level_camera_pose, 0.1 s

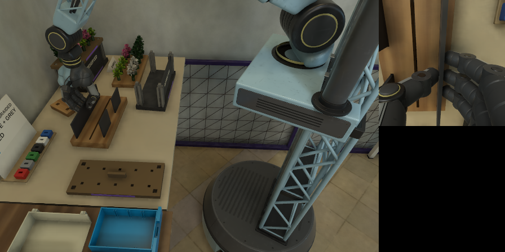R -409 623 756, -7 100 0, -99 -7 8, 2, tips 0 -16 177, 30 10 179, 0 10 179, -30 10 179. Base. Camera 1521, 0 70 71, 100 0 0
R398656439493600500401493508002t500500500i500500500m500500500r500500500 B500500500

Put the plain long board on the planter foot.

R398656439493600500401493508000t500514493i500494497m500492496r500493496
